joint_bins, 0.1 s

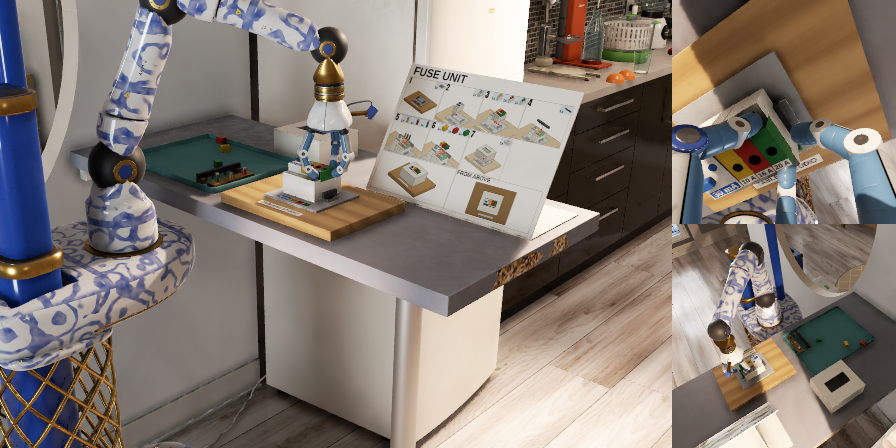R joints 15 15 -34 99 8 68 99, 369 -296 92, 0 -2 -100, -86 -51 1, 36, tips 0 -30 146, 13 8 142, -27 19 145. Torso joints 530. Base. Camera -803 -1394 614, 68 63 -37, 68 -73 1

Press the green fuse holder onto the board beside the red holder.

128 128 128 127 128 129 128 38 128 128 128 128 128 128 128 128 128 128 128 128 128
